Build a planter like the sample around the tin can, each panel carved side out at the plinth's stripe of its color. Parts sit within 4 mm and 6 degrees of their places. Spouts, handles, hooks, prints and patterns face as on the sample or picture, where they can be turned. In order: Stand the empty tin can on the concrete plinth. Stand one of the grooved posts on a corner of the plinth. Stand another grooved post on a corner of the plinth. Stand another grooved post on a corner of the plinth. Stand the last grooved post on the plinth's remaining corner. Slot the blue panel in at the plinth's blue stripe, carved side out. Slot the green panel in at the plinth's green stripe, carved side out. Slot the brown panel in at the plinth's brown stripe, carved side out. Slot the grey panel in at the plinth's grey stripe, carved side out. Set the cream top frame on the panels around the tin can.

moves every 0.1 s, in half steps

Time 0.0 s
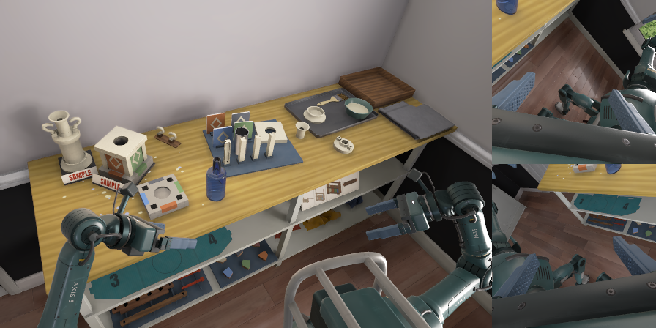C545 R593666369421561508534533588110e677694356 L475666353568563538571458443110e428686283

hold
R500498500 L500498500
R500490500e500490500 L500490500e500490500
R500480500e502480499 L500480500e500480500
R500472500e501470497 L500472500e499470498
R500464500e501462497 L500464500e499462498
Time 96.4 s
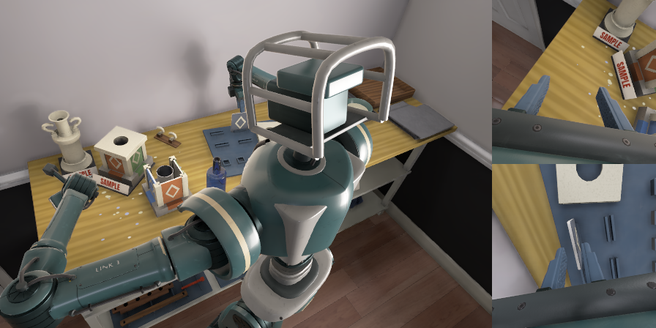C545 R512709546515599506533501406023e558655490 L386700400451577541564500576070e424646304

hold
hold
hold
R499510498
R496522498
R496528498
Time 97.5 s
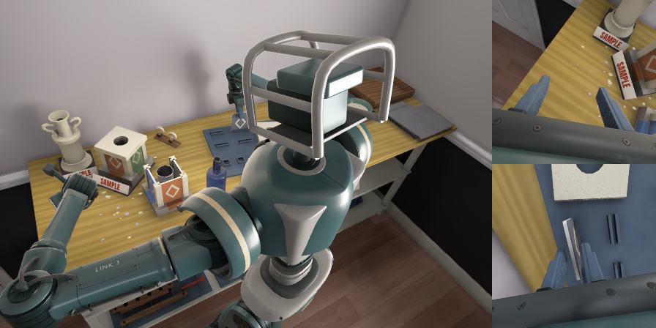C545 R512718545515599506533500406023e556658488 L386700400451577541564500576070e424646304

hold
R500500500500500500483
hold
hold
hold
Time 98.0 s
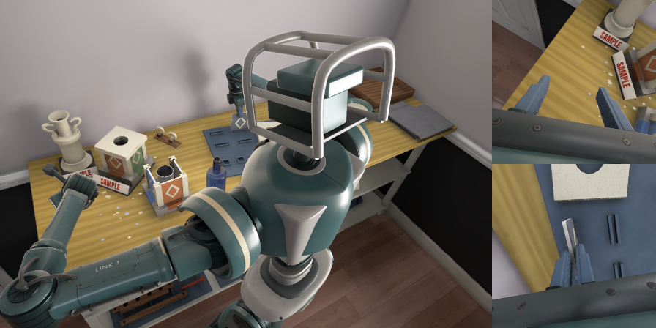C545 R512718545515599506533500406008e556658488 L386700400451577541564500576070e424646304

hold
hold
R498500501500500500497
hold
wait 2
R500500500
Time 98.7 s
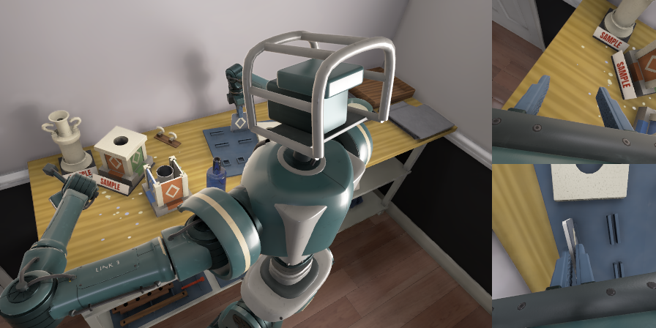C545 R512718545515599506533500406007e555658488 L386700400451577541564500576070e424646304

hold
hold
R500486500
R498468501
R494448494501496502500
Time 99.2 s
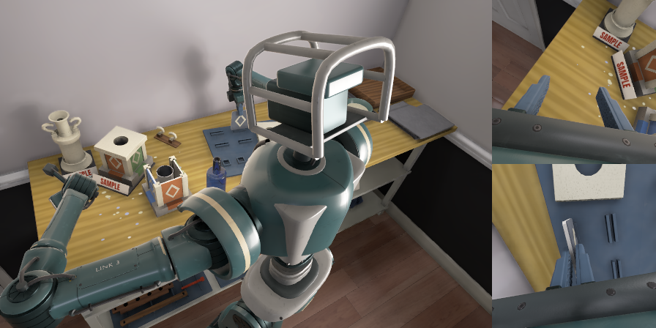C545 R511713545515599506534500406007e556657489 L386700400451577541564500576070e424646304

R490438488501488502500
R483440478500476500500
R476448470499466498500
R475462469499464498500
R476470470500462500500
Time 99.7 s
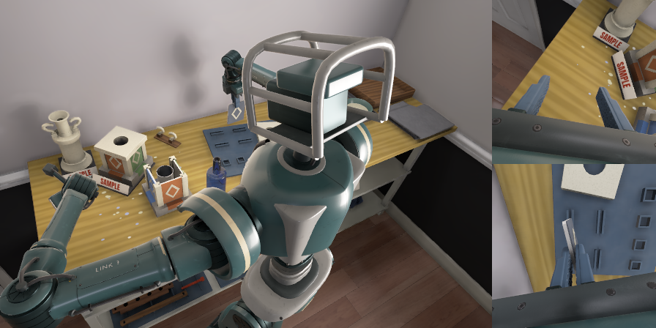C545 R507700539513599509555500416007e561653491 L386700400451577541564500576070e424646304

R477474472500462500500
R477478472500462500500
R475480469500462500500
R475480469499464498500
R475480469497464499500
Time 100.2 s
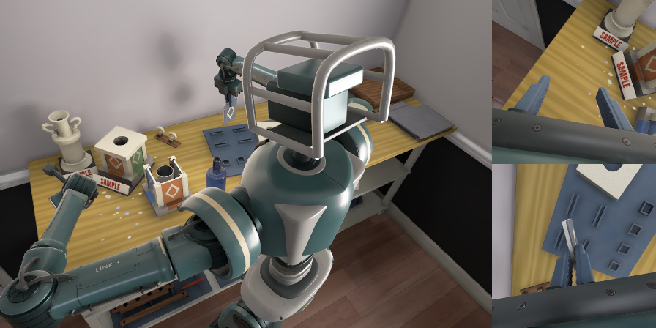C545 R499693530509599514583500444007e562651491 L386700400451577541564500576070e424646304

R472482468498462501500
R472482468500462500500
R474482467500462500500
R474482467500462500500
R474484467500464500500
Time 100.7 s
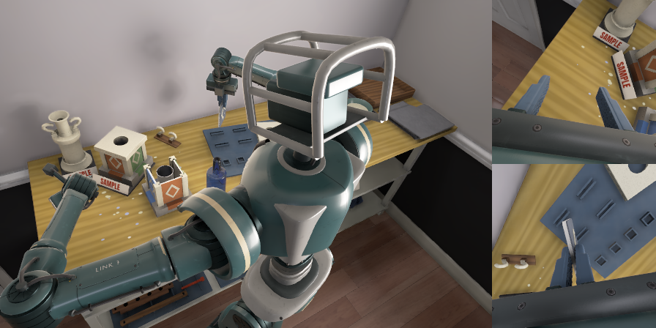C545 R492688521503599517598500478007e561650491 L386700400451577541564500576070e424646304

R472486465498464501500
R474486467498462501500
R472486468500462500500
R472486465500462500500
R472486465500462500500
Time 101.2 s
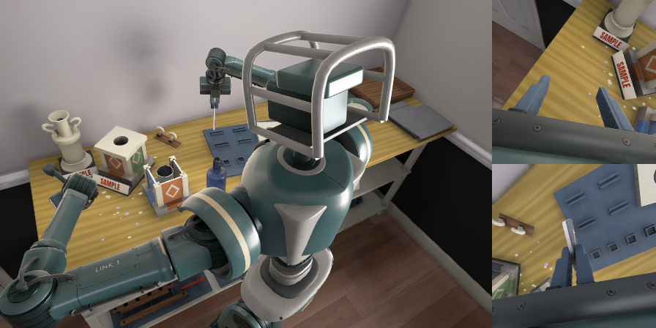C545 R484685512497599516599500514007e559648491 L386700400451577541564500576070e424646304

R472488465500462500500
R472488465500464500500
R472488465500464500500
R472488465500462500500
R472488465500462500500
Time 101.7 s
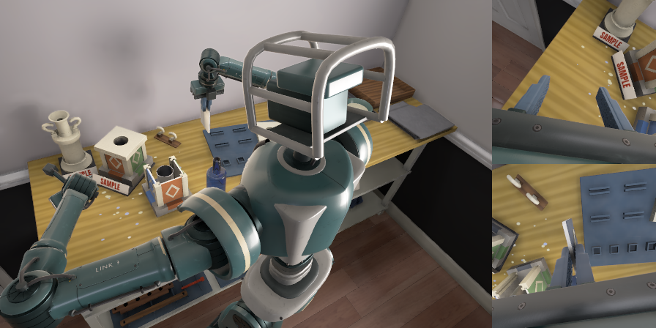C545 R478682503492599515589500545007e555647490 L386700400451577541564500576070e424646304

R472486465500462500500
R471486464500464500500
R474488464498464501500
R474488464498462501500
R472486465501462502500
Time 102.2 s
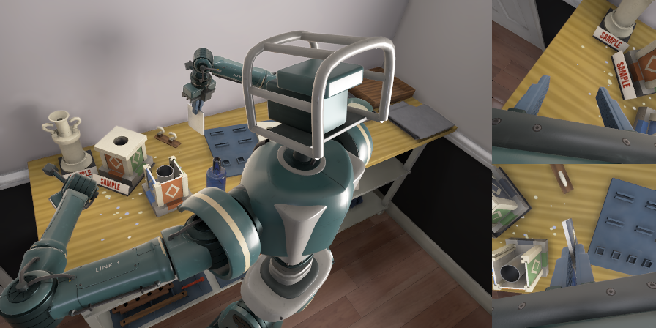C545 R469678492487599511565500576007e550646488 L386700400451577541564500576070e424646304

R471488464501462502500
R473488463500462500500
R474488464500464500500
R474490464500464500500
R474490464500462500500
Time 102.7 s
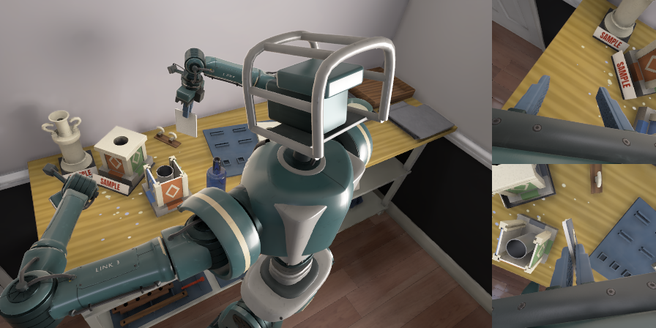C545 R462675482483598506534500594007e543644486 L386700400451577541564500576070e424646304

R472490465500462500500
R471492464500462500500
R473492463500462500500
R473492463498464501500
R473494463498464501500
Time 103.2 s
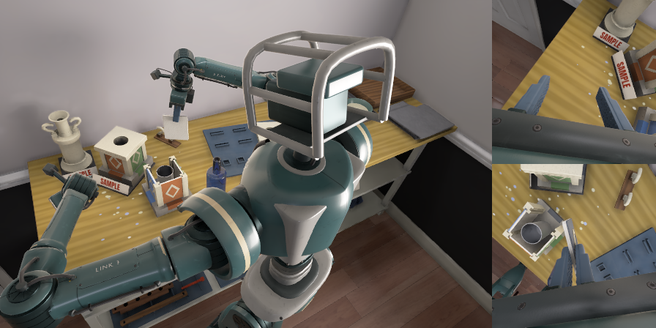C545 R454673472482598499498501600007e536642482 L386700400451577541564500576070e424646304

R473496463500462500500
R473498463501462502500
R475500462501462502500
R475504462500464500500
R472508461500464500500
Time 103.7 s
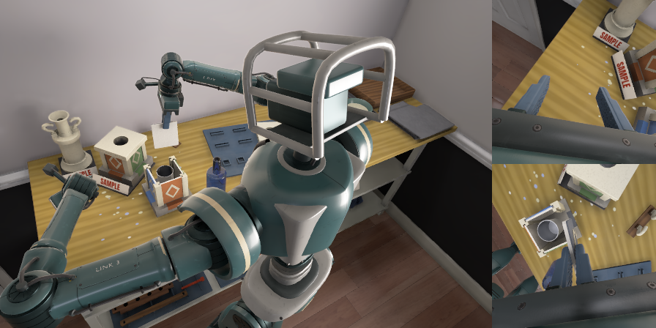C545 R447673461484598493463500593007e528641476 L386700400451577541564500576070e424646304

R471524459500468500500
R472538461500474500500
R481540474498484501500
R493534490
R499520498500498500500
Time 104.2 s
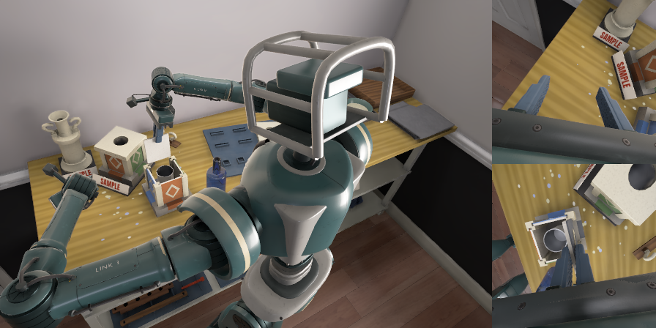C545 R442683455485598490447500585007e523645471 L386700400451577541564500576070e424646304

hold
hold
hold
R503504501501502502500
R503510501
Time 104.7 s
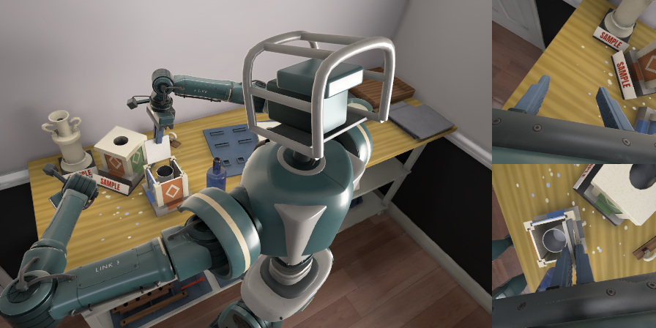C545 R442684454484598491448499585007e523645472 L386700400451577541564500576070e424646304

R500512500
R500512500
R500512500
R501510502
R501506502
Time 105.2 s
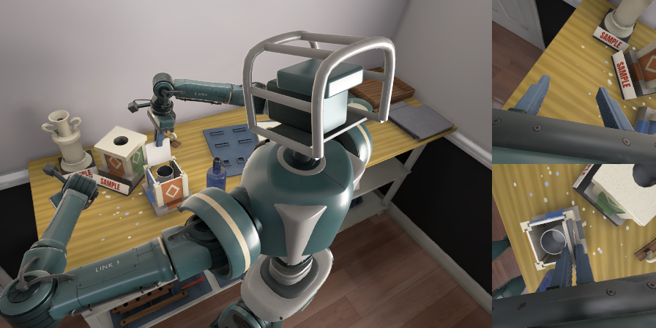C545 R442687455484598491448499585007e524647472 L386700400451577541564500576070e424646304

R500502500
hold
hold
R500514500
R500528500
R500540500
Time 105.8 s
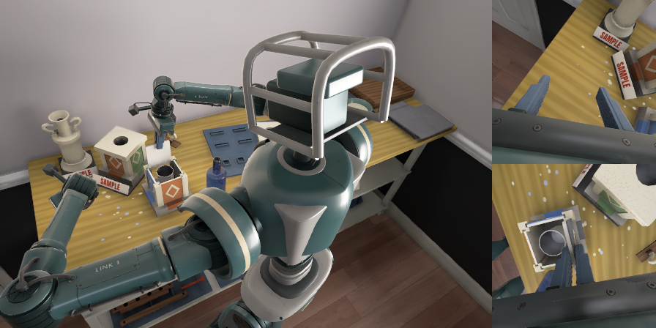C545 R442690455484598491448499585007e524649472 L386700400451577541564500576070e424646304

R500544500
R502548499502500499500
R502548499
R499546498
R500544500
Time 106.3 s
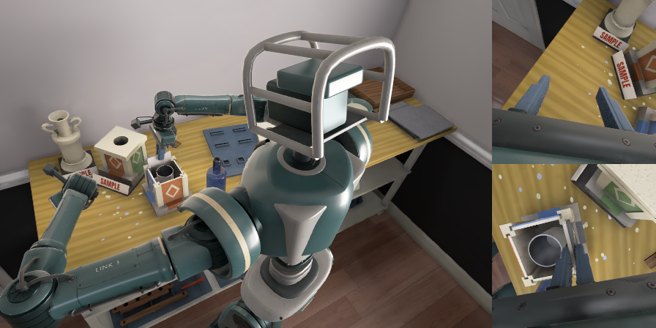C545 R442703455485598492448499585007e524655471 L386700400451577541564500576070e424646304

R500538500
R502530499
R502522499
R502520499
hold
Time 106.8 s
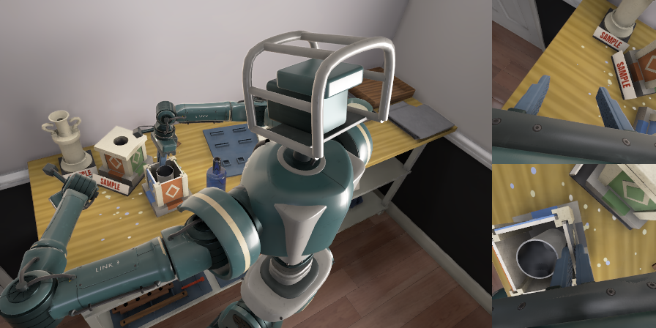C545 R442711455484598492448499585007e525659470 L386700400451577541564500576070e424646304

hold
hold
R500504500500500500505
hold
R500502500
hold
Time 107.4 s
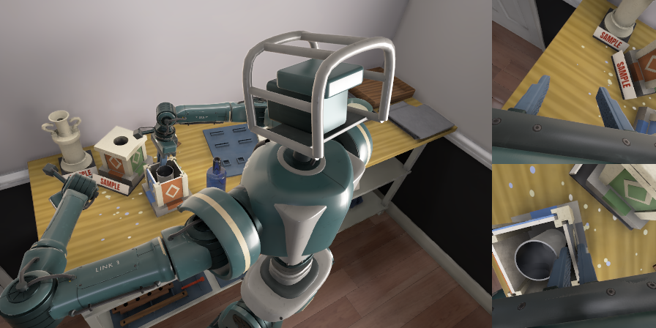C545 R442712455484598492448498585012e525659470 L386700400451577541564500576070e424646304

R500490500
R500478500
R501458502
R502438503499502498500
R514430515498508501500
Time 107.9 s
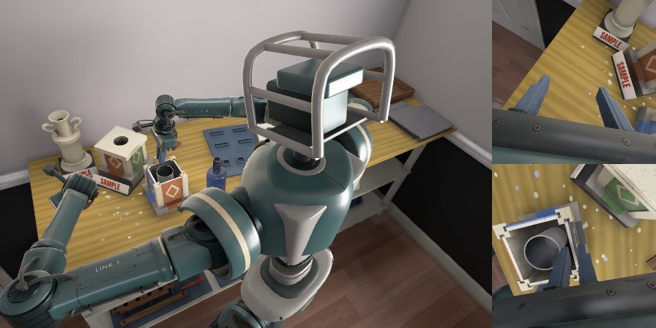C545 R442703455485598492448499586012e525655471 L386700400451577541564500576070e424646304

R538436535498516504500
R555454550496524505540
R561476556496530505540e568508546
R560492554496534505540
R557502554497536507535
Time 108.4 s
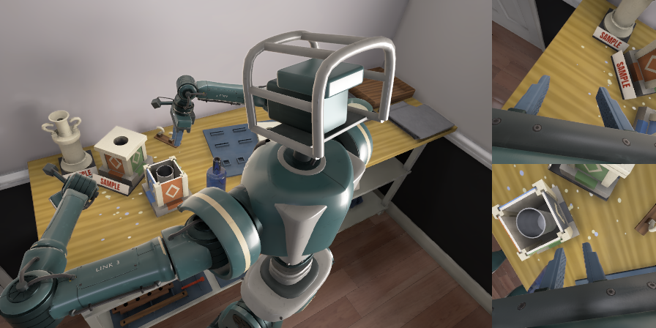C545 R454692466479598494467499594026e541653483 L386700400451577541564500576070e424646304

R555506555498536508500
R558510555498536508500
R557512554497536507500
R557514554499536506500
R557516554500534507500
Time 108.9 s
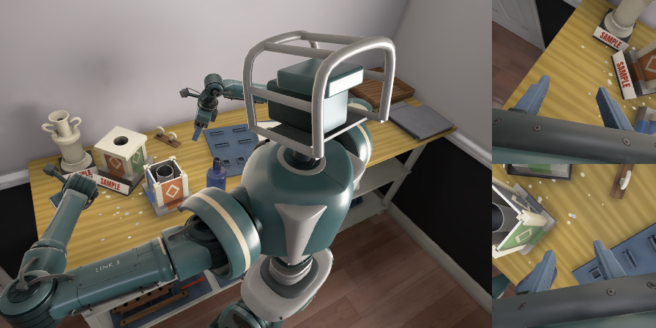C545 R472695483470595502505500600057e562657490 L386700400451577541564500576070e424646304

R558516555501534509500
R558516555503536508500
R556516556502536506500
R555518555502536506500
R558516555503536508500
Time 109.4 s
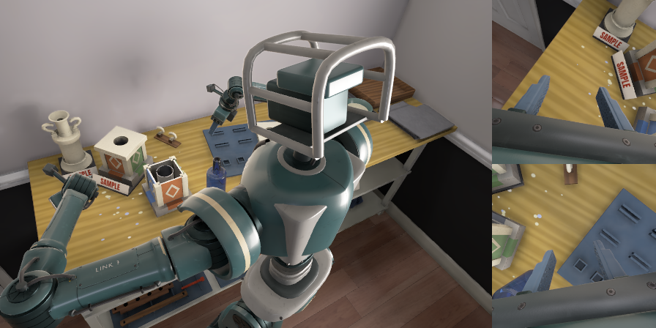C545 R488700498465593514538500592057e581658491 L386700400451577541564500576070e424646304

R558516555503534508500
R559516557504534507500
R558516555504536507500
R558516555504536507500
R560518554506536506500
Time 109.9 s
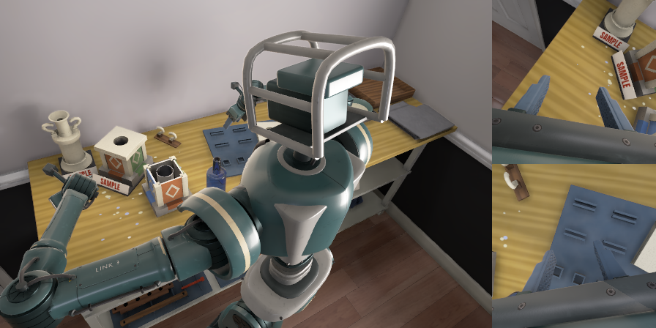C545 R502703512466590528564501576057e597658489 L386700400451577541564500576070e424646304

R560520554506536506500
R560522554506536506500
R561524556507536503500
R560526554507534503500
R558528553508534504500
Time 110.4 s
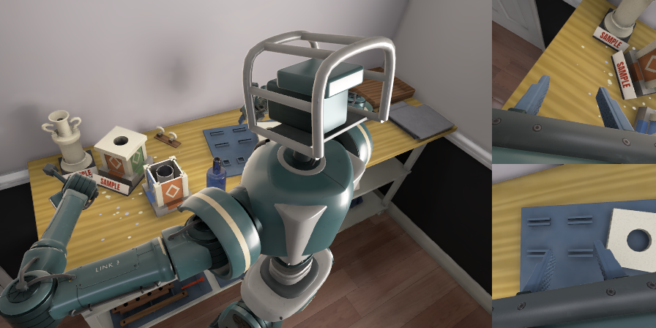C545 R520710529475586544588501547057e607657485 L386700400451577541564500576070e424646304

R558532553508536504500
R557538551507536503500
R552546547508532502500e505504497
R547558539507524500500
R533556528504516499500
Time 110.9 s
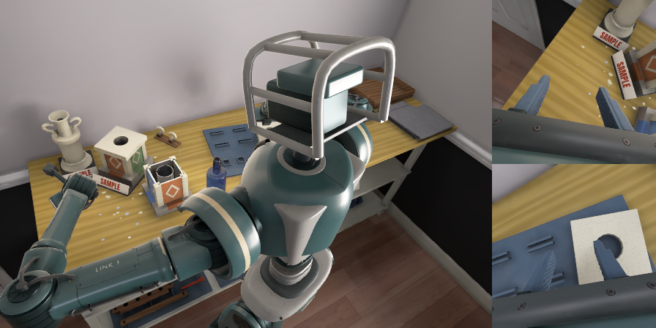C545 R535722542488582556598502519057e609659484 L386700400451577541564500576070e424646304

R518546512
R505528504500502500500
hold
R500502500
hold
hold
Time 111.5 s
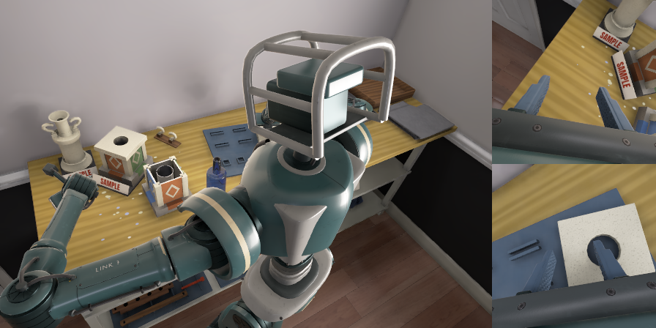C545 R537729544490582557599502515057e608661483 L386700400451577541564500576070e424646304

R500510500
R500520500
R500526500
R500526500
R500526500
